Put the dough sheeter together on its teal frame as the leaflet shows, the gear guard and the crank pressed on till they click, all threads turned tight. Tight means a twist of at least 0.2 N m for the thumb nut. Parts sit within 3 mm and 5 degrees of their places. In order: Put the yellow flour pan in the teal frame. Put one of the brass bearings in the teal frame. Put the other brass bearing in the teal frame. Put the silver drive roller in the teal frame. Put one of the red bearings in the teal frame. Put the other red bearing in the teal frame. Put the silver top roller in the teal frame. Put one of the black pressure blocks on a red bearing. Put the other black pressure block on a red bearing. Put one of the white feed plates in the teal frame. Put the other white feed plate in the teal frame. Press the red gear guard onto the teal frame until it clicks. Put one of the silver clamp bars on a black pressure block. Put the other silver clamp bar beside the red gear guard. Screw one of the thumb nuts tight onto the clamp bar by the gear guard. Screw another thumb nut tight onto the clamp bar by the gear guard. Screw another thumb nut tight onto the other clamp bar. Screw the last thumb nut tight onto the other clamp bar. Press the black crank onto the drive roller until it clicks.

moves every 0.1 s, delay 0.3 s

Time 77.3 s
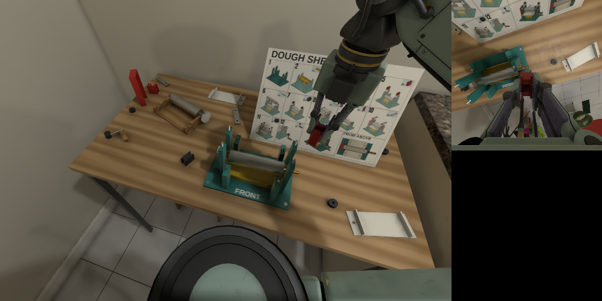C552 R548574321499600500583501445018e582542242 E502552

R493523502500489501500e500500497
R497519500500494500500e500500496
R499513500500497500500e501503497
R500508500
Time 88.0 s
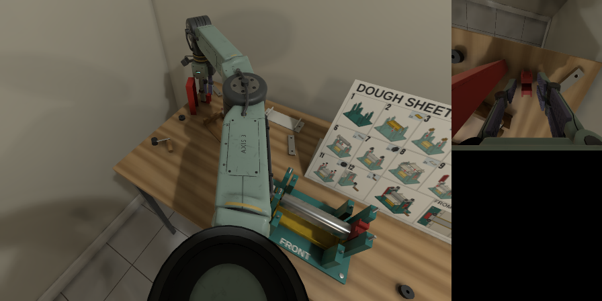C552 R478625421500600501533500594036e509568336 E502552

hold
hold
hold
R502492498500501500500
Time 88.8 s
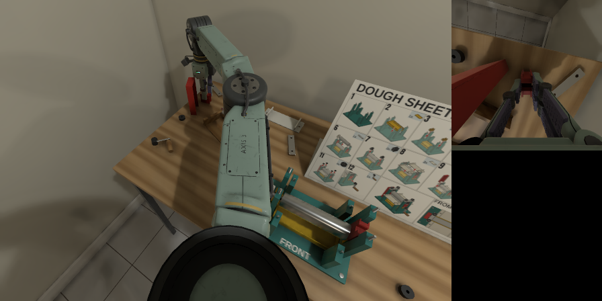C552 R478624421499600500534500594018e510568336 E502552

R527467465499518501500
R526468464499518501500
R525469463498519500500
R523472462498519500500
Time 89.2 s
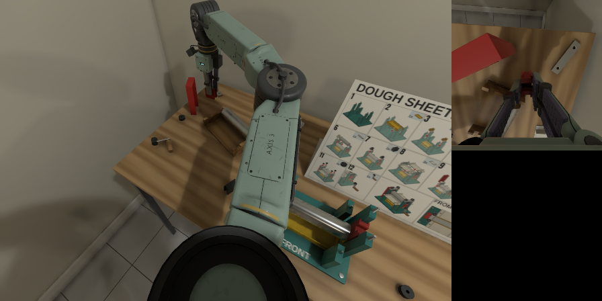C552 R486611411500600501551499586018e528560331 E502552

R522475460499519500500
R521478457499518501500
R519481455498518501500
R517484453498519500500
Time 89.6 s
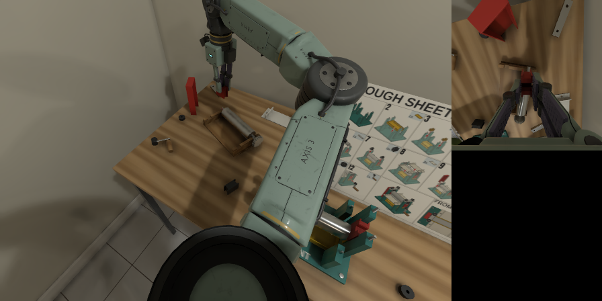C552 R497597395500600502573499568018e546552320 E502552

R516486452498519500500
R516487451499518501500
R516487451499518501500e524492462
R516487451498519500500
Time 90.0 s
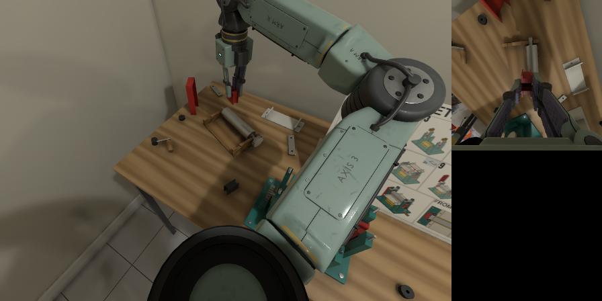C552 R505589375500600501589500545018e561546305 E502552

R517487452498519500500
R517486452499518500500
R517487452499518501500
R518488453498518501500
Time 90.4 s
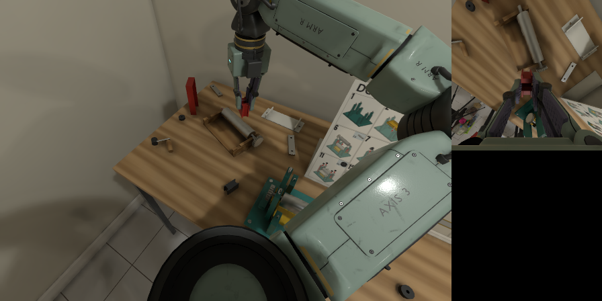C552 R512583354500600501598500519018e572541287 E502552

R518488454498518500500
R517490454499518500500e510504455
R516492454499518500500e509509456
R517497456499518501500
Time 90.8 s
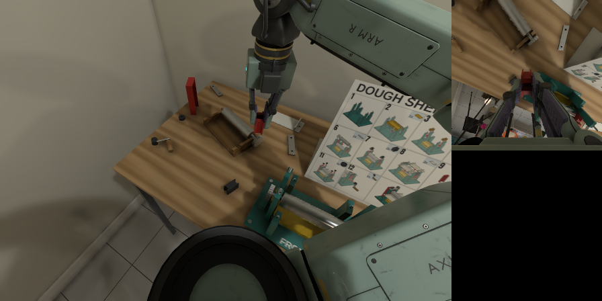C552 R520577332499600501600501491018e578538266 E502552

R516504460499518501500
R513514468499516500500
R509521478499511500500
R505519489499506500500
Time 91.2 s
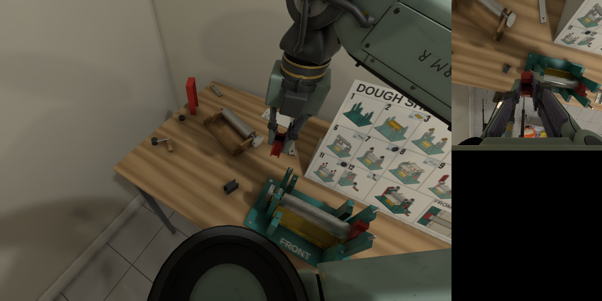C552 R527574312500600502593501464018e582540244 E502552

R502513496
R501508499
R500504500
R500502500
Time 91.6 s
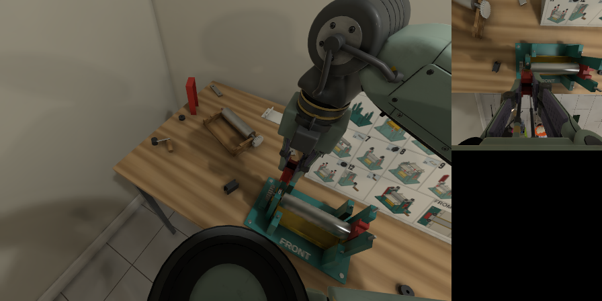C552 R531582302500600501586501448018e582545231 E502552

hold
hold
hold
hold
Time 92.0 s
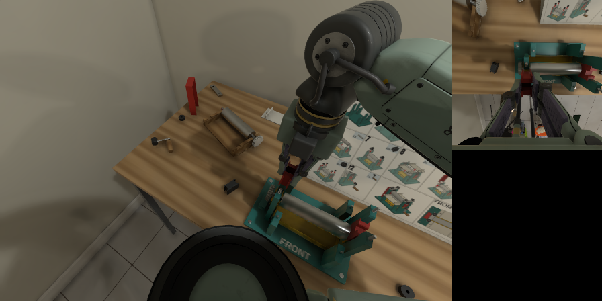C552 R532584301500600501585500448018e582546230 E502552

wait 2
R500501500499501501500
R499503500
R500505500
R501506500
R500505500
R499503500
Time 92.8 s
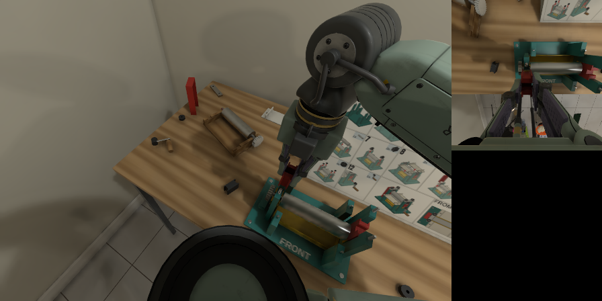C552 R532585301499600500585501447018e582546230 E502552

R499502500
R500503500
R500503500
hold
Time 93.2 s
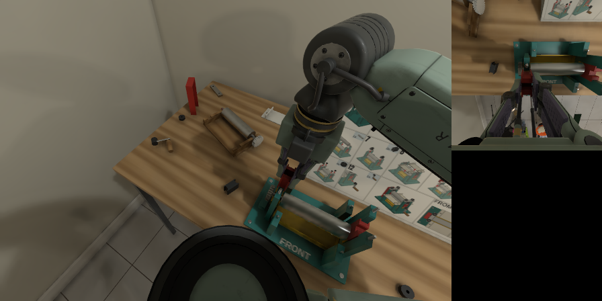C552 R531587302499600500585501447018e583547230 E502552

hold
hold
R500510500
R500520500
R500525500
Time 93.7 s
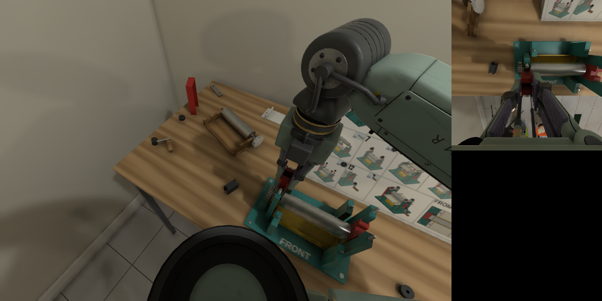C552 R531588301499600500585501447018e583547230 E502552

R500525500
R499520500
R500515500
R500511499
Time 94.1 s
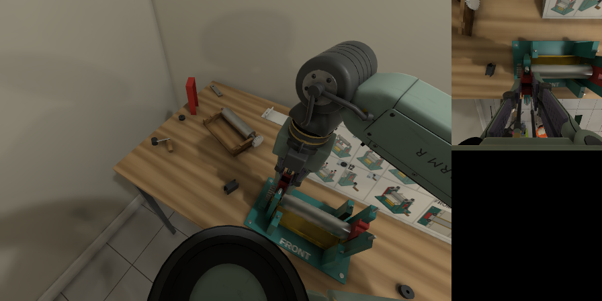C552 R531595302499600499585501447018e584551230 E502552

R500508499
R500505499
hold
hold
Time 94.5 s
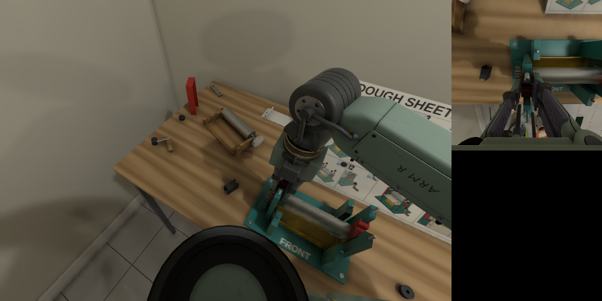C552 R531603301499600500585501447018e585554229 E502552

R500501500499500500510
hold
R500500500500500500500
hold
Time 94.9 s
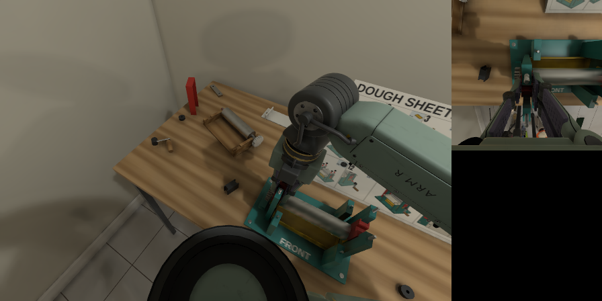C552 R531604301499600500585501447018e585554229 E502552

R500494500
R501484501
R504471505500496500500
R508461512500491500500
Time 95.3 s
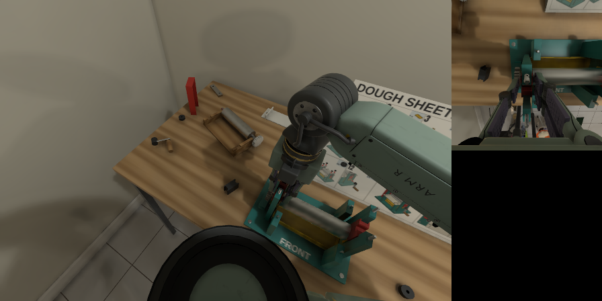C552 R531604301499600500585501447029e585554229 E502552

R509460521500487500528e497481518
R507468530500484500500e495476524
R502480538500482500500e497482535
R496491544500481500500
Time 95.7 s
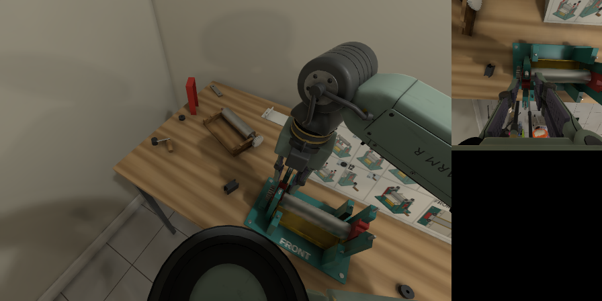C552 R533592304499600500588501453029e584550231 E502552

R490499548500481500500
R486504550501482500500
R484507550502482500500
R482510548501481500500
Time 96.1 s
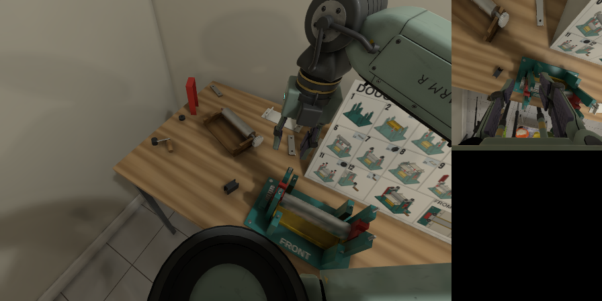C552 R534582320499600499597501478052e583543247 E502552

R480513549501481500500
R479516547502482499500
R479518545502482499500
R480521544501481500500
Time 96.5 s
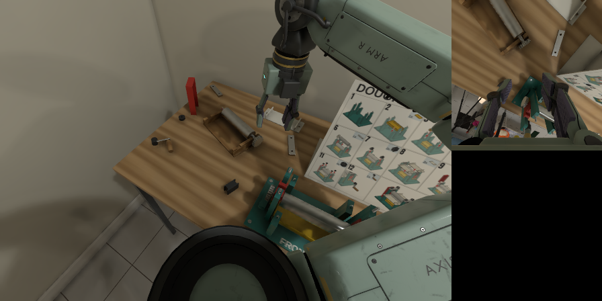C552 R528585341499600499600501506057e580544270 E502552

R481525542501481500500
R482529541502481500500
R484531535502484500500
R487530527501487500500
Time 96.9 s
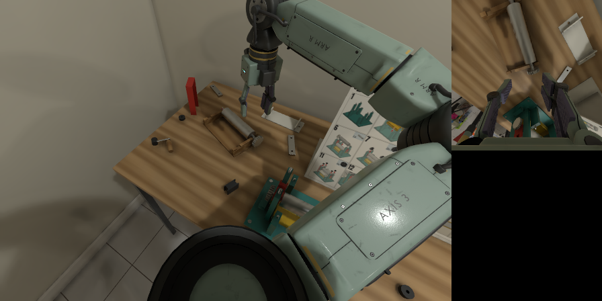C552 R519593361499600499594501533057e573548291 E502552

R492525518501491500500
R496518509
R498512504501499500500
R500506501501499500500
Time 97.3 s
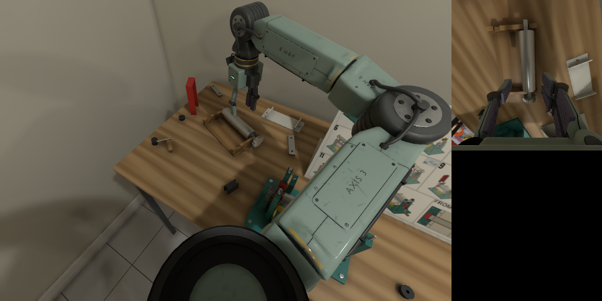C552 R512605376499600499583501555057e565555304 E502552

R500503500
hold
hold
hold
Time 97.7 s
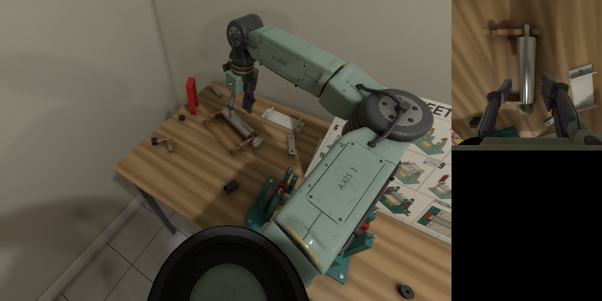C552 R511611379499600500581500559057e565558306 E502552

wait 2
R500510500
R500519501
R500525501
R500525501
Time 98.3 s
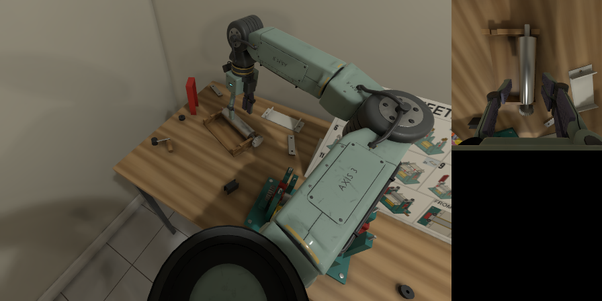C552 R511612379499600501581500559057e565559306 E502552

R500521500
R500513500500500500474
R500508500
R500504500
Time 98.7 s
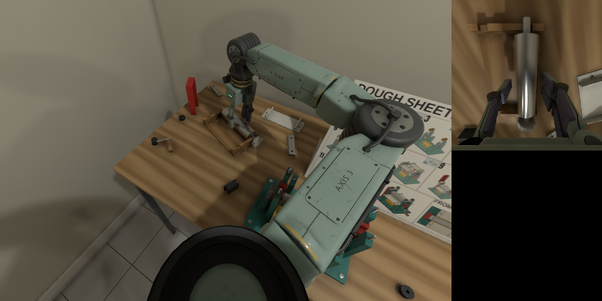C552 R511622379499600500581500559057e565563306 E502552

R500502500
hold
hold
R500491500
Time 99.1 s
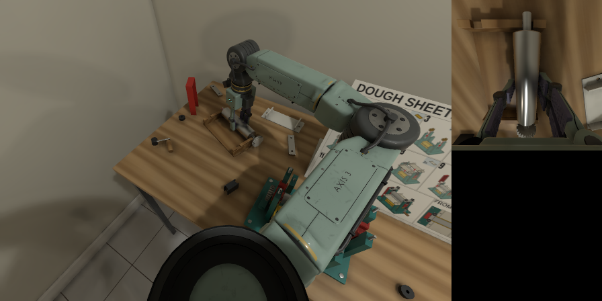C552 R511625379499600500581500559039e566565307 E502552

R500482500
R500477500
R500477500500497500500
R500484501500477500500
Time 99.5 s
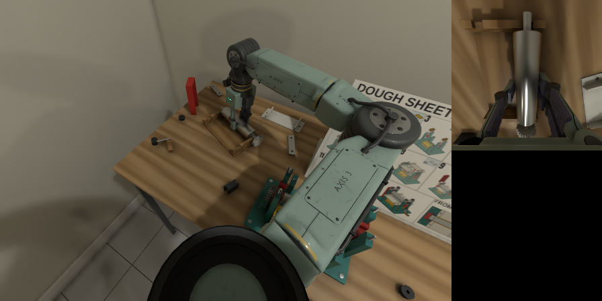C552 R511623379499600500581500559039e565565306 E502552

R499493500500456500500
R499498500500447500500
R500498500500446500500
R500498500501446500500
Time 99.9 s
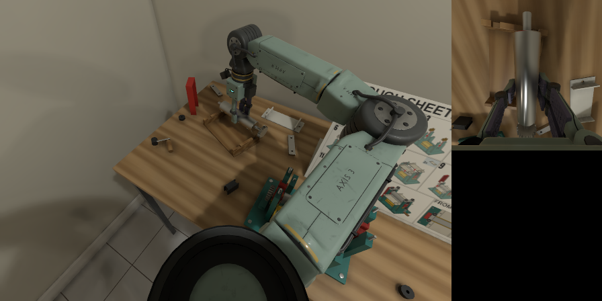C552 R511616379499600500564500576039e565561306 E502552

R500498500501446500500e500509502
R500498499500446499500
R500499499500447499500
R500498500500445500500
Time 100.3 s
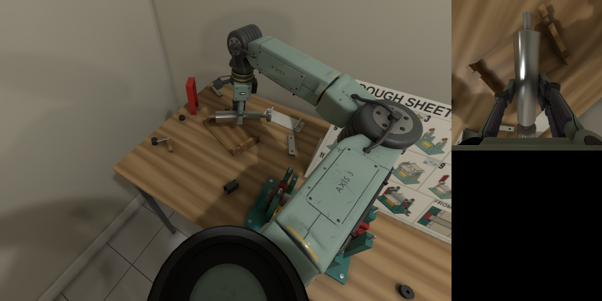C552 R511616379499600501487499599039e565564307 E502552

R500496499500450500500
R498488497500468499500
R495479494500483499500
R489473489500487500500
